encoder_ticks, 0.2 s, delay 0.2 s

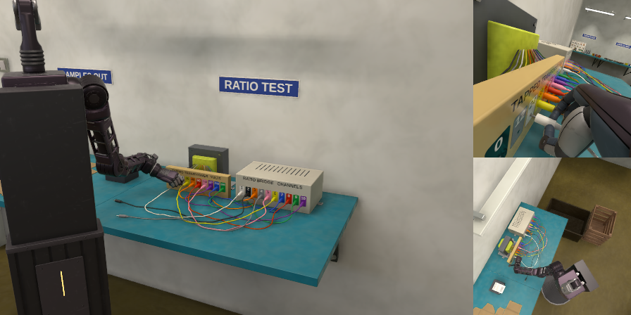R joints 17 6 39 64 -63 -73 124, 343 -522 37, 15 -50 -86, -76 -62 22, 1, tips 15 28 90, 16 47 91, 6 37 54, -8 36 48, -18 34 44. Torso joints 808. Base. Camera -1385 -18 724, 87 -40 -30, -42 -91 0
2238,2121,2487,2771,1326,1219,3462,1,15,28,90,16,47,91,6,37,54,-8,36,48,-18,34,44,808,0,0,2048

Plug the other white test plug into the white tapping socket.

2257,2137,2485,2734,1324,1225,3472,0,18,50,76,21,27,76,6,37,53,-8,36,47,-18,35,43,808,0,0,2048
